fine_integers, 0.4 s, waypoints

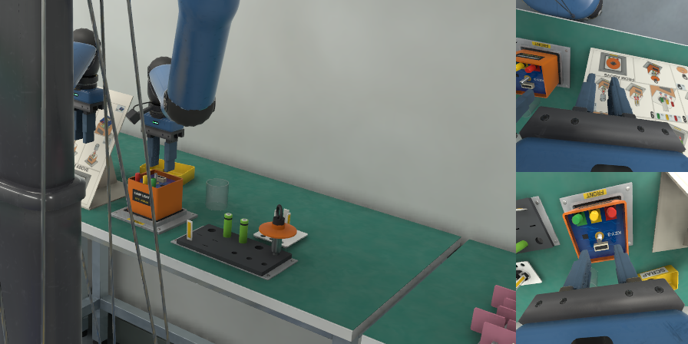R 411 150 134, 0 0 -100, 3 100 0, 40. L 331 328 180, 0 0 -100, 4 100 0, 24. Base. Camera -966 -957 765, 80 49 -34, 54 -84 7
41120,14957,13388,466,31408,-27,3968,33123,32844,18021,-577,-31399,-31,2377,0,0,0

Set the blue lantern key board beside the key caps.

41088,14919,10214,462,31407,-23,3968,33128,32837,18023,-578,-31400,-30,2377,5,7,0
